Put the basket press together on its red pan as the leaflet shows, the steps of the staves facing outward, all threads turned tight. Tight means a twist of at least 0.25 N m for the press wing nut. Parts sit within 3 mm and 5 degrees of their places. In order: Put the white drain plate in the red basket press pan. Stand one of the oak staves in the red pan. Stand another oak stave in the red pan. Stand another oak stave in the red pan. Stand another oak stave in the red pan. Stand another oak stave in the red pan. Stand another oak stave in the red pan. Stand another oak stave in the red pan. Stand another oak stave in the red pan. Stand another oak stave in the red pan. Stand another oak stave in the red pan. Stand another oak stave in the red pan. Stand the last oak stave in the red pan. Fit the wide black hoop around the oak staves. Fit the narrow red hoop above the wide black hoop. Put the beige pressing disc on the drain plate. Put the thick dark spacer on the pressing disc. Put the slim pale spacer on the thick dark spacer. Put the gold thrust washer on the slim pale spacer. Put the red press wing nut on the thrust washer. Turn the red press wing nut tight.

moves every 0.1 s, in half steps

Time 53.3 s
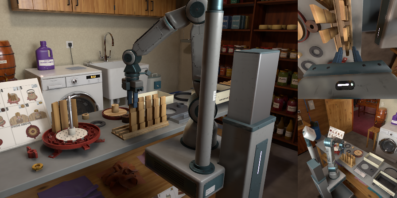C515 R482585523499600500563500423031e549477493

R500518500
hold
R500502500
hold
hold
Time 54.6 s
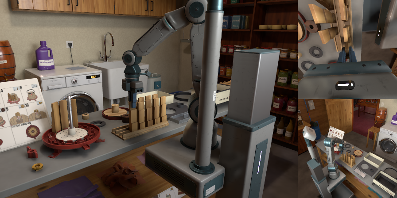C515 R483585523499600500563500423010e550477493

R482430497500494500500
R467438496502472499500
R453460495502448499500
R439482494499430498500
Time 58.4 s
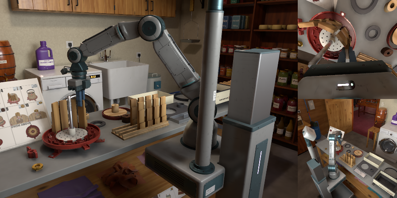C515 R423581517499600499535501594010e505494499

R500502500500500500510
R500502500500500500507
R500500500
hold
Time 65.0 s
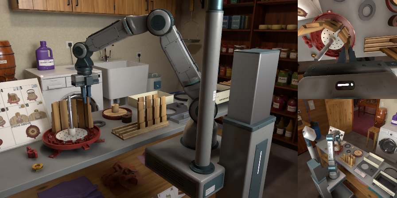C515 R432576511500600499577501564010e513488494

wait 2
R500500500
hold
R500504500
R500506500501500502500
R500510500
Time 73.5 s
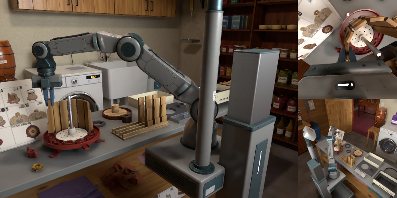C515 R396575495500600498599501517010e484512488

hold
hold
hold
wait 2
R502502499
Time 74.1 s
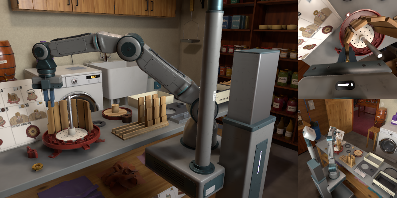C515 R397576495499600499599501517010e485511488

R501506497
R501508497
R502510499
R502508499
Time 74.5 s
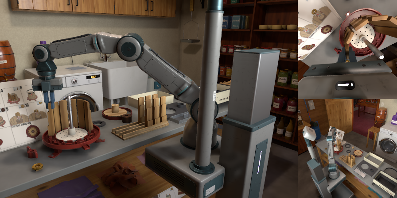C515 R397578495499600499599501517010e485511488

R500508500
R500508500
R500510500
R500508500
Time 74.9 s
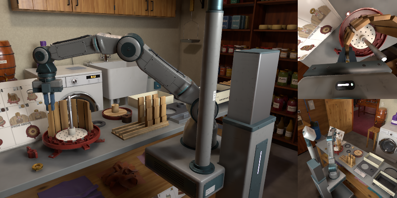C515 R397580495499600499599501517010e484512487

R500508500
R503508501
R503508501
hold
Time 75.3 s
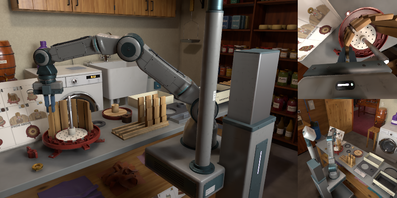C515 R397582495499600499599501517010e484511487

hold
R500500500500500500510
R500500500500500500507
hold
hold
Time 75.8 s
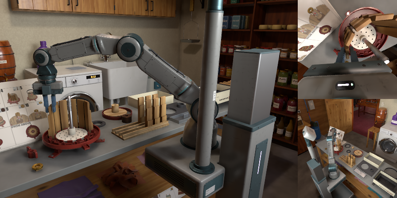C515 R397582495499600499599501517017e484512487

R500498500
R503488501
R504474500
R507450500
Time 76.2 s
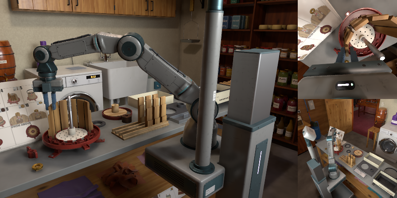C515 R397579495499600499599501517017e485511487

R512430505
R531416514
R552414525500496500500
R564440534500468500500
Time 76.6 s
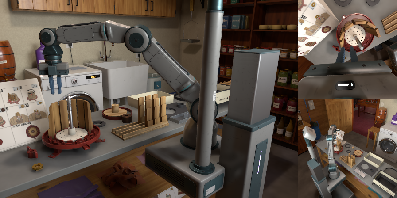C515 R405560498499600499598501521017e492503489

R567472539500440500500
R580494548502432499500
R594502556502432499500
R600506559500434500500
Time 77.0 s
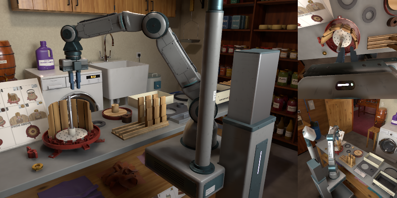C515 R424559509499600499575502566017e508491494

R601508561499434498500
R602506558501434497500
R601506561502434499500
R600506559500434500500
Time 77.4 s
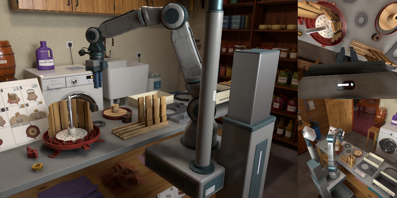C515 R446561523498600499534501594017e526483497

R601508561500436500500
R601508561502436499500
R600506559501434497500
R600506559501434497500
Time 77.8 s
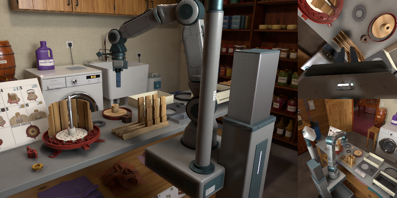C515 R468562536499600499485501599017e541479497

R598508560502434499500
R590508554502430499500
R578514545502432499500
R564534537502454499500
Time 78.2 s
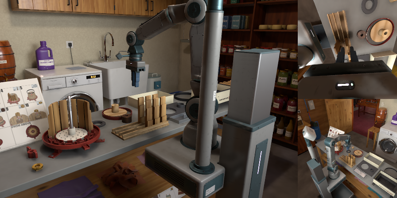C515 R485565546499600500444500583017e551477495

R551554531500478500500
R530556519
R511544507
R503526501
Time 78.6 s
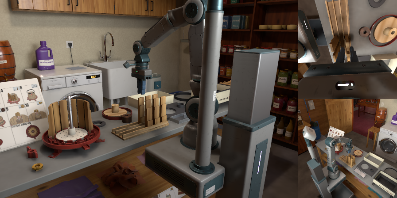C515 R492576551499600499436500577017e550478496

R500510500
hold
hold
hold
R500512500500500500514
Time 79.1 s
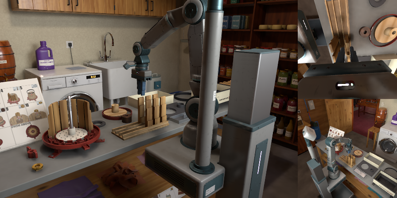C515 R492577551499600500436500577017e549478497

R500526500
R500542500
R500550500
R500538500
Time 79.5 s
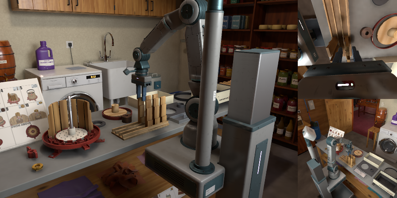C515 R492585551499600500436500577031e545478499

R500518500
hold
hold
R500500500
hold
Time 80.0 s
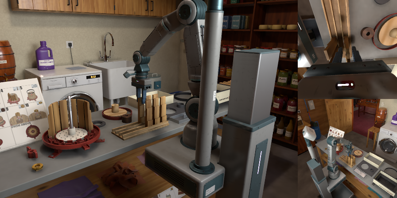C515 R492588551499600500436499577031e544479500

R500500500499498498470
hold
R498500501500500500500
hold
R500498500
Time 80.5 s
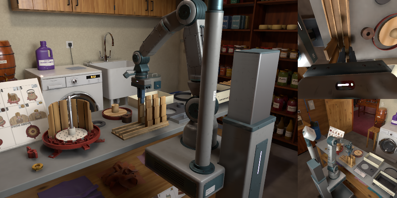C515 R492588551499600499436500577010e544479501

R500488500
R500472500
R495446496
R486430485500504500500
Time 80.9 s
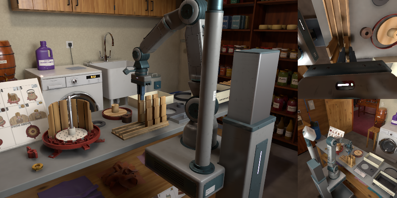C515 R492583551499600499436500577010e547478498

R459438459502518499500
R435460434500534500500
R420482420500542500500
R415494415500544500500
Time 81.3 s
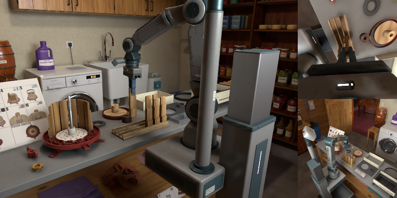C515 R479571538500600500454500589010e548478495

R414498414498544501500
R414498414498544501500
R414498414498544501500
R414500414498544501500e442512492
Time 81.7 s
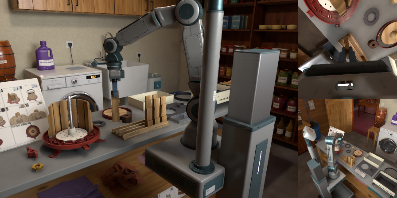C515 R463571521500600500481500598010e539479495

R414500414500544500500
R413498412500544500500
R414498414498544501500
R414498414499544503500
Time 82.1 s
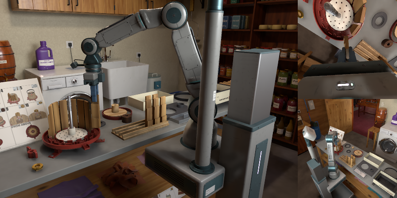C515 R441571499500600499519501598010e524483493

R415498415501544502500
R413500419500546500500
R403500441498548501500
R393500468498552501500
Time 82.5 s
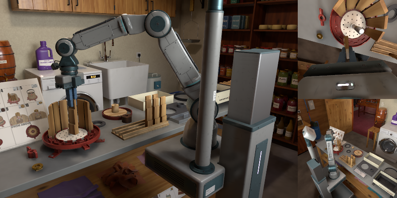C515 R422571482501600499551500586010e507492487

R396500501498552501500
R408506524501548502500
R439520527501530502500
R470532516
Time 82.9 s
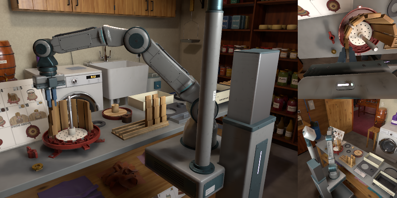C515 R402573485501600499576500565010e490505486

R490522506499502503500
R498510501
hold
hold
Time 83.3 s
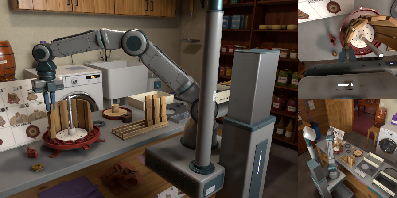C515 R401576485500600499577501564010e489507486

hold
R501500502
R501504502
R503508501
R502510499
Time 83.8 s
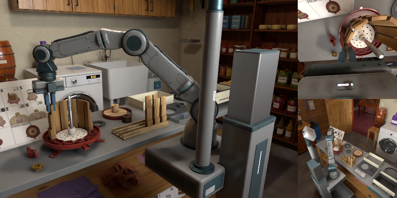C515 R401577485500600499577501564010e489507486

R502510499501500502500
R500512500
R500510500
R500510500
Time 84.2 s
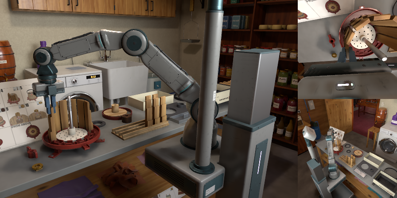C515 R401580485499600499577501564010e489507486

R503510501
R503510501
R501506502
hold
hold
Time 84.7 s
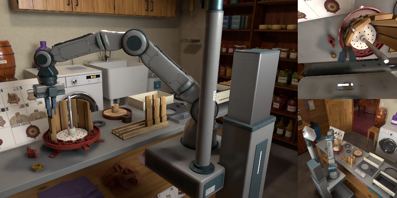C515 R401581485499600499577501564010e489507486

R500502500502500499510
R500502500502500499507
hold
hold
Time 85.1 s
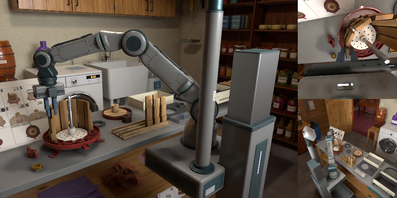C515 R401582485499600500577501564017e488507486

R500492500
R500480500
R503458501
R505432501
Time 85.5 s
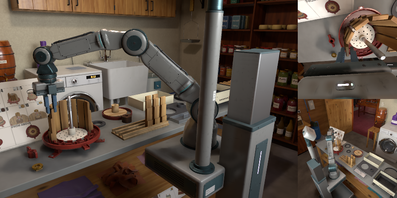C515 R401579485500600500577500564017e489506486

R518412508
R535400516
R557414529500488500500
R577446540500466500500
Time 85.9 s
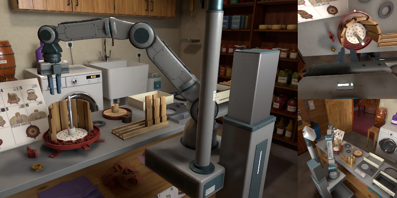C515 R409558489499600500574501567017e498498488

R591478548499450498500
R600504555499444498500
R604520557499446498500
R605526556500450500500
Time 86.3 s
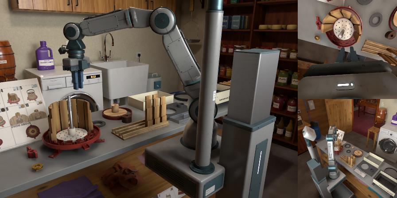C515 R427556499499600499547501588017e517486493

R605528556500450500500
R605528556502452499500
R605528556501452497500
R605526556501452497500
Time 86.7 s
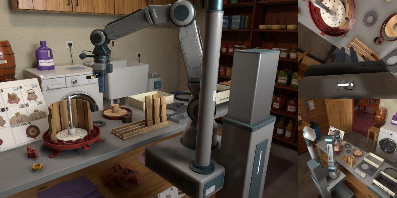C515 R453563513499600499507501600017e536480494

R604526557502452499500
R605528556500452500500
R605528556499452498500
R604528557501452497500
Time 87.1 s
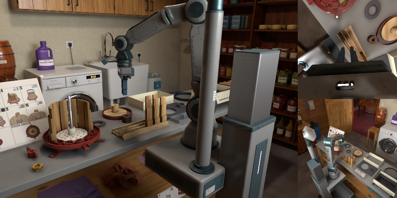C515 R476570525499600499471501596017e551477492

R600526555502454499500
R596524552502456499500
R581522543502462499500
R558516531502474499500
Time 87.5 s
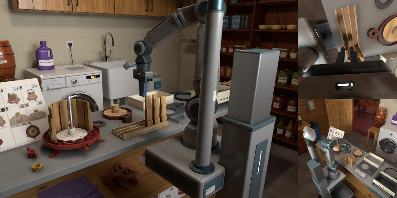C515 R496575537499600500442500582017e560477490

R535508519501484497500
R518504510499490498500
R508502505500496500500
hold
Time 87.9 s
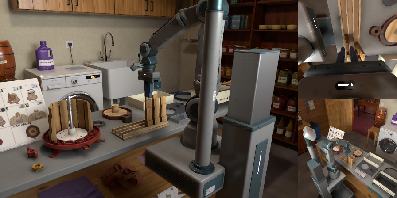C515 R501577540500600499435500576017e561477489

hold
hold
R500512500500500500514
R500528500
